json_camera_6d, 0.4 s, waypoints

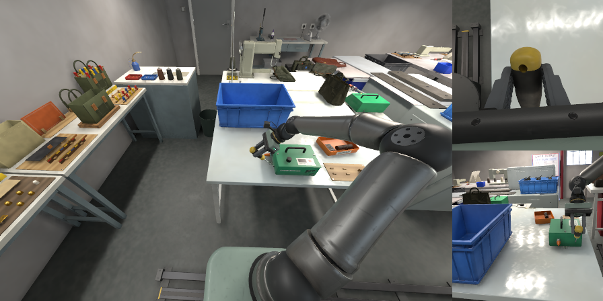R 148 7 763, -64 51 57, 4 -72 69, 33. Base. Camera 703, 0 -69 -72
{"arm": {"position": [0.148, 0.007, 0.763], "rotation": [-0.768, -0.463, -0.443, 0.039, -0.724, 0.689], "gripper": 0.033}, "base": [0.000, 0.000, 0.000]}

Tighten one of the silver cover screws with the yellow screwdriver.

{"arm": {"position": [0.166, -0.006, 0.749], "rotation": [-0.840, -0.397, -0.370, 0.038, -0.724, 0.689], "gripper": 0.031}, "base": [0.000, 0.000, 0.000]}
